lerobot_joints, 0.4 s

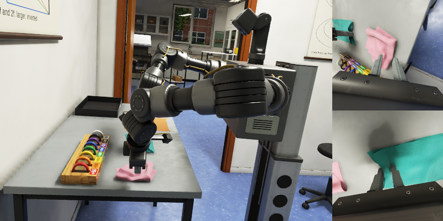R joints 104 -10 -120 85 -59 17 -5, 495 38 13, 0 -1 -100, 19 -98 1, 21. L joints 111 63 -123 110 -47 25 -34, 475 319 70, 3 -55 -84, -6 83 -55, 27. Torso joints 691. Base. Camera 406 1113 464, -1 -97 -25, -100 -1 9
{"right_j1.pos": 104.3, "right_j2.pos": -10.2, "right_j3.pos": -119.8, "right_j4.pos": 85.0, "right_j5.pos": -59.1, "right_j6.pos": 16.8, "right_j7.pos": -4.8, "right_grip.pos": 19, "left_j1.pos": 110.6, "left_j2.pos": 62.9, "left_j3.pos": -123.2, "left_j4.pos": 109.8, "left_j5.pos": -46.6, "left_j6.pos": 25.0, "left_j7.pos": -34.2, "left_grip.pos": 24, "t1.pos": 690.5, "forward.pos": 0.0, "left.pos": 0.0, "turn_left.pos": 0.0}

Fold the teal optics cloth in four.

{"right_j1.pos": 104.2, "right_j2.pos": -9.5, "right_j3.pos": -120.0, "right_j4.pos": 85.7, "right_j5.pos": -59.1, "right_j6.pos": 16.3, "right_j7.pos": -4.9, "right_grip.pos": 9, "left_j1.pos": 110.6, "left_j2.pos": 62.8, "left_j3.pos": -123.2, "left_j4.pos": 109.7, "left_j5.pos": -46.6, "left_j6.pos": 25.0, "left_j7.pos": -34.2, "left_grip.pos": 24, "t1.pos": 690.3, "forward.pos": 0.0, "left.pos": 0.0, "turn_left.pos": 0.0}
